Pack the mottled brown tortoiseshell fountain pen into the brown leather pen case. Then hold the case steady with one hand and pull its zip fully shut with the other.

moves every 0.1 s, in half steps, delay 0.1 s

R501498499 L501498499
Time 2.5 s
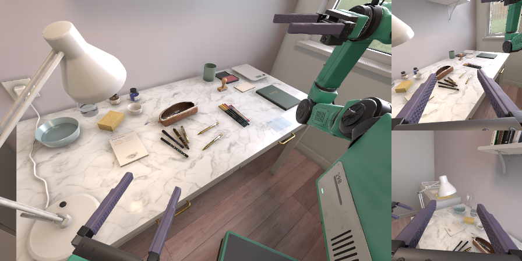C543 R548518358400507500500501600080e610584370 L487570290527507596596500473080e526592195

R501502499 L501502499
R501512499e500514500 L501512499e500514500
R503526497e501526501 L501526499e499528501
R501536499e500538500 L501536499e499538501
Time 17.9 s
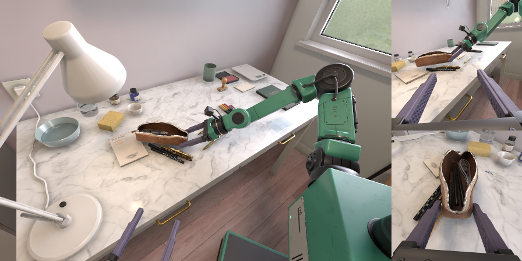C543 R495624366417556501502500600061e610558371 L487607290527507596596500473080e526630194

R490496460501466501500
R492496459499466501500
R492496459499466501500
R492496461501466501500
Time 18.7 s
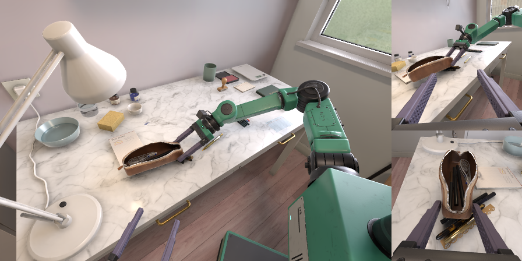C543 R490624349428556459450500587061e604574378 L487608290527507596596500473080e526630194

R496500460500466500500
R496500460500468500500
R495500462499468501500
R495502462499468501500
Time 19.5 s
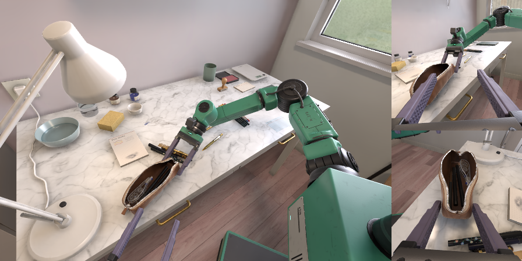C543 R488627335452556432419500558061e588573377 L487608290527507596596500473080e526630194

R503522500e490498498
R503516500e490500498
hold
R501500499500500500500
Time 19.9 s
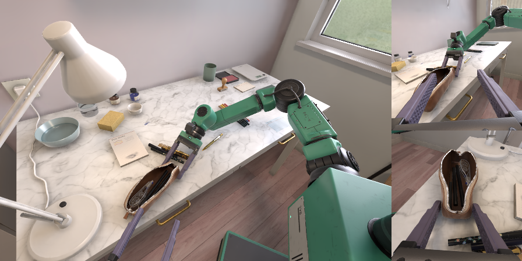C543 R488632335452556432418500558061e586574377 L487608290527507596596500473080e526630194

R501500499
hold
R503500500500500500511
hold
hold
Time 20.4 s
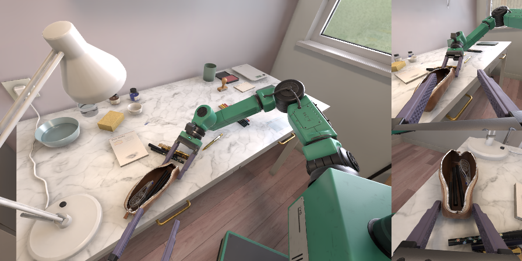C543 R488632335452556432418500558072e586574377 L487608290527507596596500473080e526630194

R500498500
hold
hold
R503494500
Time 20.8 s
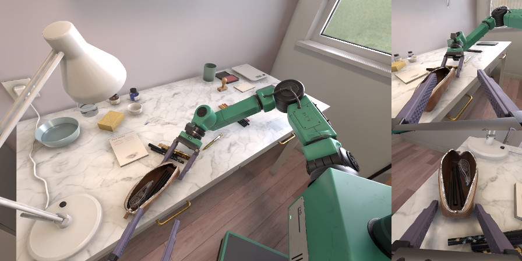C543 R488632335452556432418500558072e586574377 L487607290527507596596500473080e526630194

R508478509501502499500
R513462518502508496500
R519456523502518493500
R520458525503526492500
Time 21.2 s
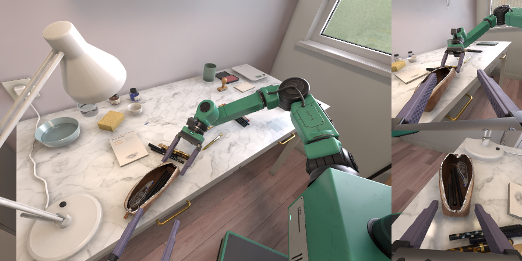C543 R490625339449558436423502564072e592570377 L487608290527507596596500472080e526630194

R519472518503530489500
R515488511503532486500
R512494508503532486500
R511494509503534489460
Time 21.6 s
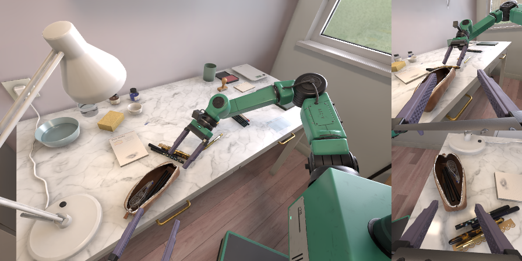C543 R493622342442563449438506578072e599567376 L487607290527507596596500472080e526630194

R514494509503534489460
R515494511503532489460
R514496509503532486466
R515498508503534486500
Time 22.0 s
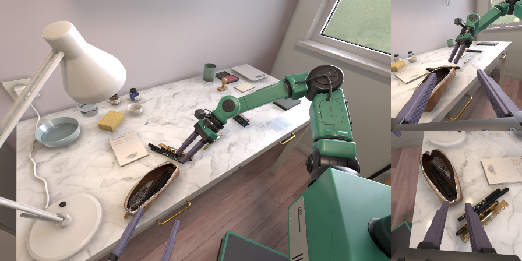C543 R496621344436570467461508592032e603558372 L487607290528507596596500472080e526630195

R517500509505534487500
R515502511503534489500
R514504509503534489500
R515506508503532486500e481456450
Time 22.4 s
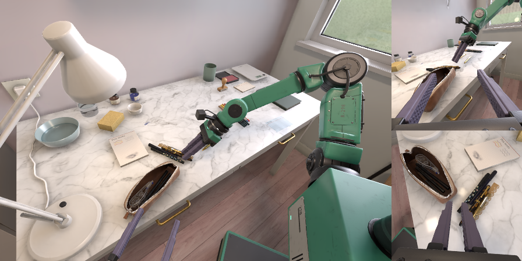C543 R499621346437577488490508599017e602542358 L487607290527507596596500472080e526630195

R517506506503532486500e484476471
R518508508502532487500e486492491
R518508511502534487500e486500499
R516508512503536489500e483502499
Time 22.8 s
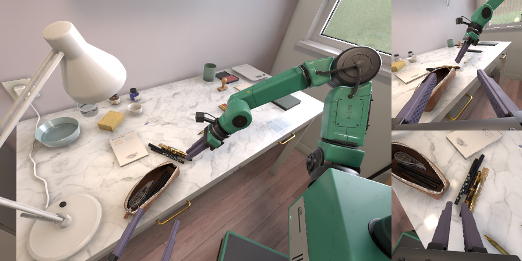C543 R503623348444583504515506599017e599538354 L487608290527507596596500473080e526630194

R517506509505534487500e480502499
R517506509503532489500e477502502
R514504506502526490500e480502502
R510502505502520493500e484502501
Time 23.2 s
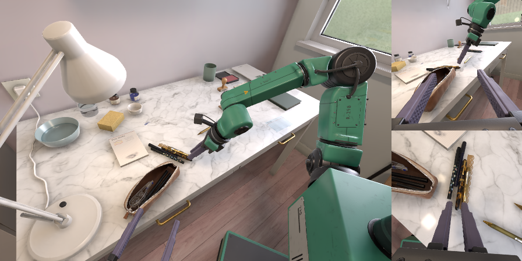C543 R506625350454587518538501592017e595539355 L487607290527507596596500473080e526630194

R507500502e490500501
hold
hold
hold
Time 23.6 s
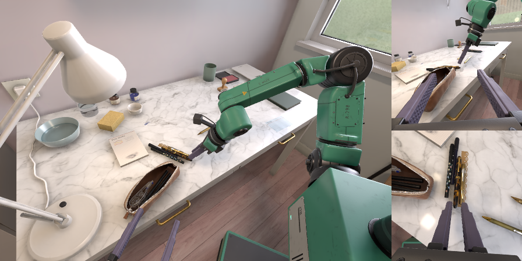C543 R506625350456587521542500591017e595539355 L487607290527507596596500473080e526630194

hold
hold
hold
R503498500
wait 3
R504512499e494508508
R509526498e489514515
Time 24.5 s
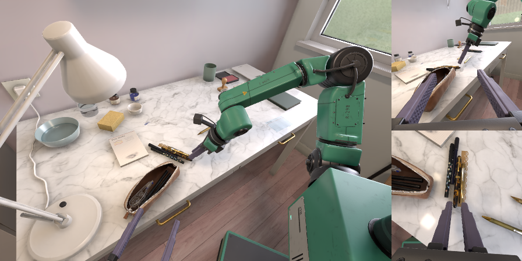C543 R507625350456587521542500591017e595539355 L487607290527507596596500473080e526630194

R507528499e488514514
R501524499e485510511
R496516501e484510509
R491510505e485512511
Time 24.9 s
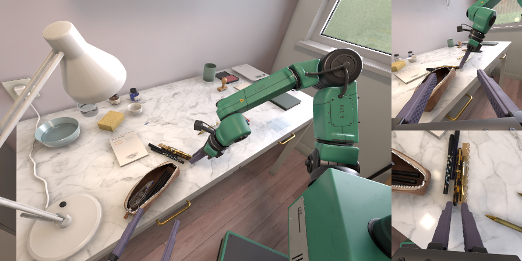C543 R507631350456587520542500591017e592541358 L487607290527507596596500473080e526630194

R486504508e485514514
R483500508e485514514
R481498509e485514511
R483498508e485514511
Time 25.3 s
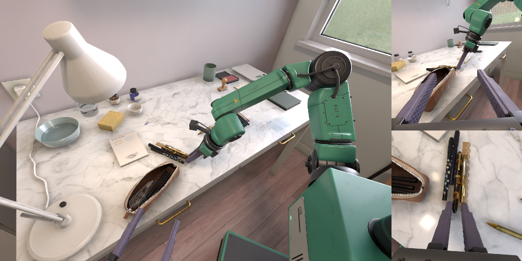C543 R503632352456587521542500591017e589545361 L487608290527507596596500473080e526630194

R483500508e485514511
R483500511e485514511
R484498509e487516509
R486498508e488514508
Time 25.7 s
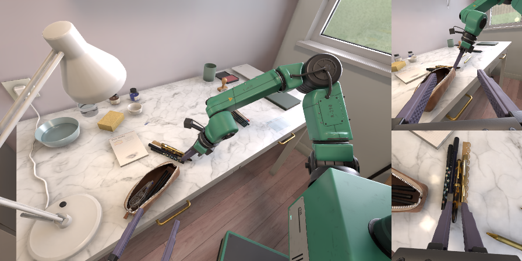C543 R499632354456587521542500591017e587547363 L487607290527507596596500473080e526630194

R490498504e491510505
hold
hold
R503498500500500500483
hold
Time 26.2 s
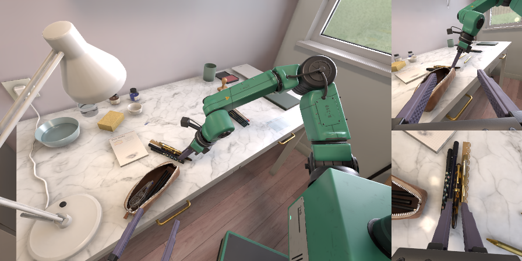C543 R497632355456587521542500591017e586549364 L487607290527507596596500473080e526630194

hold
hold
hold
hold
R500478497500498500500e508506509
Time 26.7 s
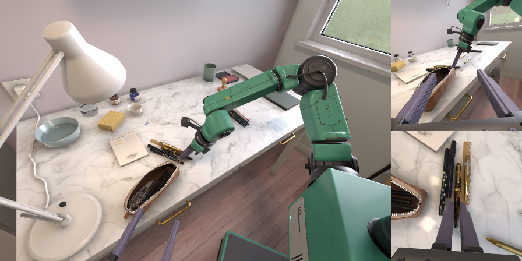C543 R498632355456588520542500591010e586549364 L487607290527507596596500473080e526630194

R499456496500494500500e518514516
R496448490500482500500
R492448483497470500500
R490452480497466500500
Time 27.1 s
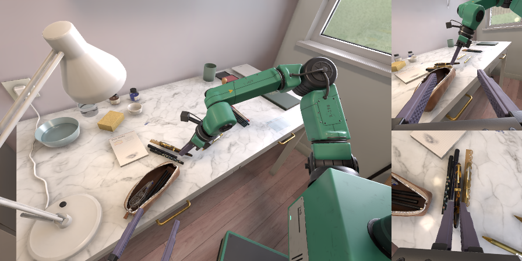C543 R497623353455588516533500594010e590552367 L487607290527507596596500472080e526630194

R488458478499466499500
R488466475499466499500
R488472475497464500500
R487478474499464501500
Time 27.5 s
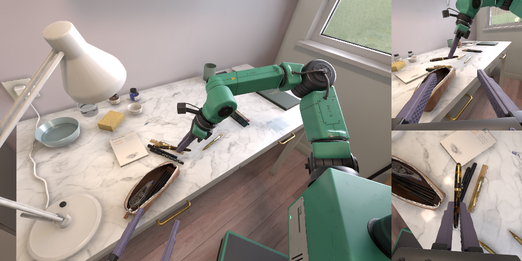C543 R494615348453588502507501600010e590555369 L487608290527507596596500473080e526630194

R488484473499464501500
R487490471499464499500
R487494471499466499500
R487498471497466500500
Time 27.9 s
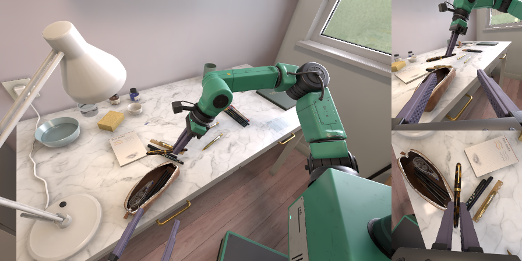C543 R491612342455589488479503598010e586557370 L487607290527507596596500473080e526630194

R487500471497464500500
R487502471499464501500
R489502470499466501500
R489500470499466499500
